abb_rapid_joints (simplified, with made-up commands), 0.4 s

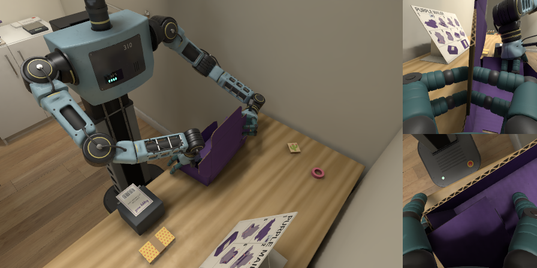R joints 54 5 -85 71 75 -83 1, 355 56 19, -33 9 -94, 42 91 -6, 112, tips 19 -67 131, 19 66 131, -19 83 123, -19 -66 131. L joints 9 41 -13 62 138 -82 -21, 471 268 129, 31 -95 0, -95 -31 -1, 0, tips 19 7 107, 19 -6 107, -19 -7 107, -19 6 107. Torso joints 767. Base. Camera 864 -390 865, -49 52 -70, 73 68 0
T_ROB_R: MoveAbsJ [53.8,4.7,-85.1,71.3,74.8,-83.2,0.7], v10, fine, tool0;
T_ROB_R: g_MoveTo 111.7;
T_ROB_R: Set_thumb [18.6,-66.9,130.8];
T_ROB_R: Set_index [18.6,66.3,130.8];
T_ROB_R: Set_middle [-18.6,82.9,123.0];
T_ROB_R: Set_ring [-18.6,-65.7,131.3];
T_ROB_L: MoveAbsJ [9.0,41.1,-13.1,62.5,138.1,-82.0,-20.5], v10, fine, tool0;
T_ROB_L: g_MoveTo 0.0;
T_ROB_L: Set_thumb [18.6,7.3,106.5];
T_ROB_L: Set_index [18.6,-5.6,107.2];
T_ROB_L: Set_middle [-18.6,-7.3,107.5];
T_ROB_L: Set_ring [-18.6,5.6,107.1];
Set_torso [767.1];
Set_base [0.0,0.0,0.0];

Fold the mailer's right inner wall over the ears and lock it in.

T_ROB_R: MoveAbsJ [54.0,4.7,-85.0,71.1,75.1,-83.8,0.5], v10, fine, tool0;
T_ROB_R: Set_thumb [18.6,-65.5,131.5];
T_ROB_R: Set_index [18.6,66.3,130.9];
T_ROB_R: Set_middle [-18.6,68.4,129.7];
T_ROB_R: Set_ring [-18.6,-65.9,131.2];
T_ROB_L: MoveAbsJ [9.2,40.9,-13.1,62.0,138.1,-82.3,-20.7], v10, fine, tool0;
T_ROB_L: Set_thumb [18.6,-0.7,99.4];
T_ROB_L: Set_index [18.6,5.9,97.6];
T_ROB_L: Set_middle [-18.6,2.4,102.0];
T_ROB_L: Set_ring [-18.6,-7.3,93.6];
Set_base [0.1,0.0,0.0];
